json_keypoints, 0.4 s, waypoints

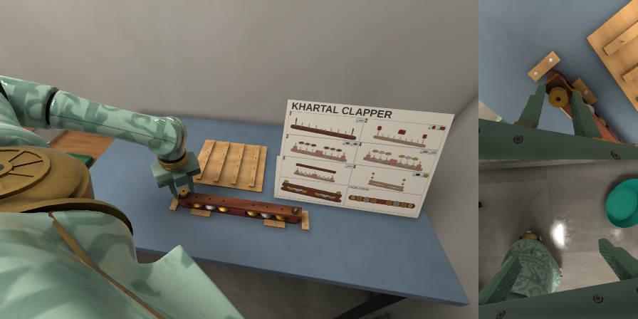R 47 -493 764, -1 0 -100, -72 -69 1, 110. L 276 424 889, 0 1 -100, 94 -34 0, 36. Base. Head 43 46. Camera 118 55 1397, 51 48 -72, 68 -73 0
{"right": {"points": [48.7, -492.7, 884.4, 94.4, -447.6, 764.0, 0.6, -537.6, 764.8]}, "left": {"points": [276.1, 423.4, 1009.3, 302.5, 414.8, 889.2, 250.1, 433.9, 889.3]}, "base": [0.0, 0.0, 0.000], "head": [0.752, 0.798]}

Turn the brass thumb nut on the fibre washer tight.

{"right": {"points": [48.5, -492.7, 884.3, 93.9, -447.3, 763.8, 0.8, -538.0, 764.7]}, "left": {"points": [275.6, 423.4, 1009.2, 302.3, 415.8, 889.2, 250.1, 432.7, 889.1]}, "head": [0.750, 0.798]}
